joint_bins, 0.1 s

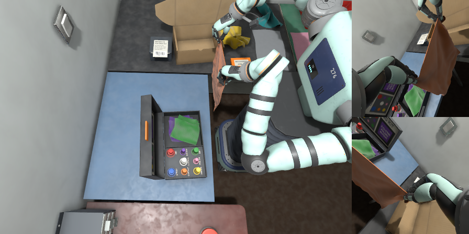R joints 75 84 -54 137 104 -98 101, 401 -223 265, -13 -1 -99, 99 3 -13, 0, tips 13 36 105, 18 42 106, 4 38 105. L joints 65 22 -39 124 95 -139 107, 401 -20 261, 0 -3 -100, -88 48 -1, 0, tips 12 -35 106, 19 -43 106, 6 -40 105. Torso joints 265. Base. Camera 601 379 870, -2 -39 -92, -100 1 2

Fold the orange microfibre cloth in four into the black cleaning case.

126 129 128 129 127 130 127 0 128 128 128 128 128 128 128 128 128 130 128 126 127 130 127 129 0 128 128 128 128 128 128 128 128 128 128 128 128 128
